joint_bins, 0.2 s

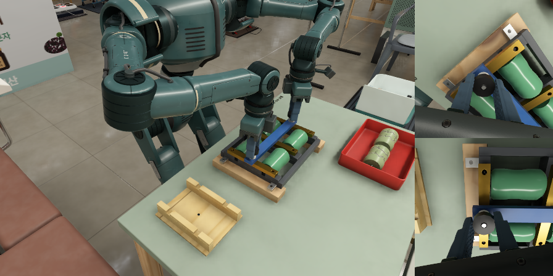R joints 90 39 -99 117 -94 82 -116, 384 -121 103, 0 0 -100, -25 97 0, 30. L joints 85 36 -93 116 -96 86 116, 384 103 103, 0 0 -100, 59 -81 0, 29. Torso joints 400. Base. Camera 672 -632 600, -52 59 -62, 75 66 -1

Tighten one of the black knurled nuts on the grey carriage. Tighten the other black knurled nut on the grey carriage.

128 128 128 128 127 129 212 57 131 128 125 128 129 125 43 55 128 128 128 128
